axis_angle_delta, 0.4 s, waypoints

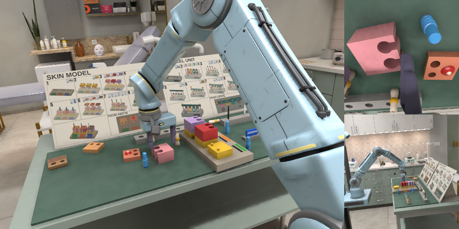R 586 112 67, 0 0 -100, -11 99 0, 65. Camera -77 265 409, 89 -30 -34, -34 -94 -7

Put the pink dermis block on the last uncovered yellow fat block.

position: 0.1 -0.4 -3.5; rotation: -0.27 -0.57 0.77 0.7
